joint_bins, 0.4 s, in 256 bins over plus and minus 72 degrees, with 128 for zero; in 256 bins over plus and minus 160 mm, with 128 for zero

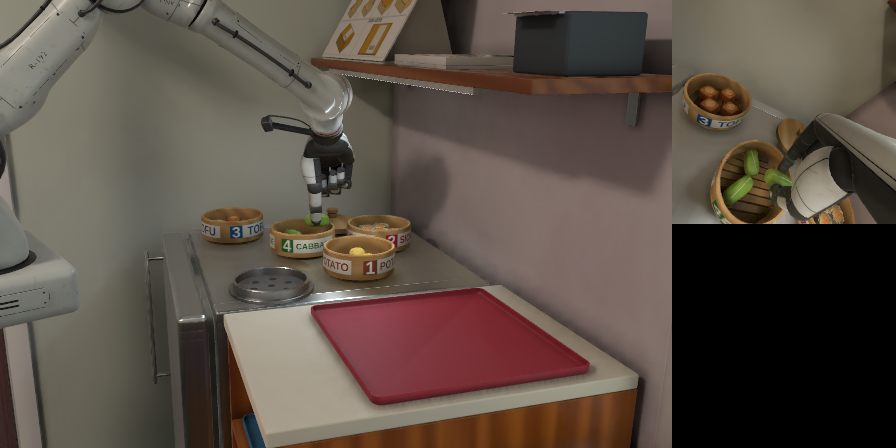R joints 13 36 87 29 59 -109, 713 -22 83, -1 -1 -100, 60 80 -1, 8, tips 22 46 176, 22 87 178, 9 63 91, -14 60 81, -31 58 74. Torso joints 536. Base. Camera -117 -1175 440, 59 77 -26, 79 -61 0

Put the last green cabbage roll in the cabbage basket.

128 133 129 133 123 124 0 128 125 129 127 131 129 128 128 128 128 128 128 128 128 128 128 128 128 128
